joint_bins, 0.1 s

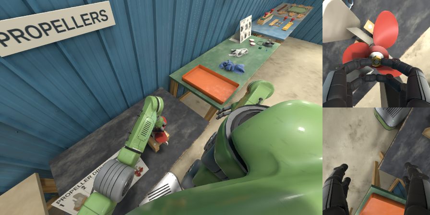R joints 66 -18 80 56 105 165 -8, 247 -565 337, 0 0 -100, 67 74 0, 126, tips 18 -74 147, 18 74 147, -18 74 147, -18 -74 147. L joints -45 -10 84 27 135 127 -125, 396 -124 278, 0 0 -100, -58 -81 0, 14, tips 19 15 131, 18 -15 131, -18 -6 127, -18 6 127. Torso joints 818. Base. Camera 99 -32 935, 54 -24 -81, -40 -92 0

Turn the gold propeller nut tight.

128 128 128 128 128 128 128 255 128 128 128 128 128 128 128 128 128 128 128 128 128 128 128 128 128 128 128 1 128 130 129 128 125 130 128 127 128 128 128 128 128 128 128 128
